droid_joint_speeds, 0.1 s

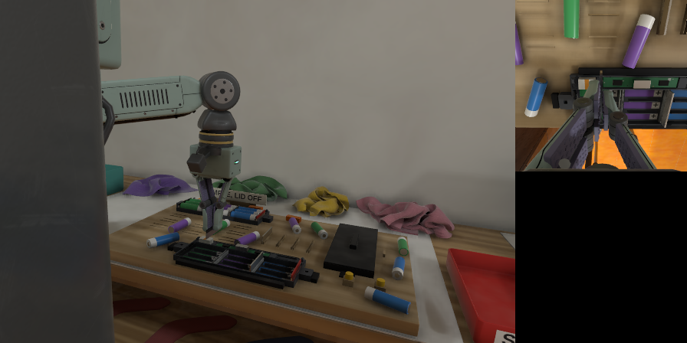R joints -60 95 79 114 81 98 131, 669 25 82, 1 0 -100, -9 -100 0, 1. Torso joints 617. Base. Camera 66 -214 316, 95 25 -20, 26 -96 5

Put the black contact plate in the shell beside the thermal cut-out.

[-0.42, -0.06, -0.04, 0.28, -0.01, 0.02, 0.15, 1.00, 0.000, 0.000, 0.000, 0.00]
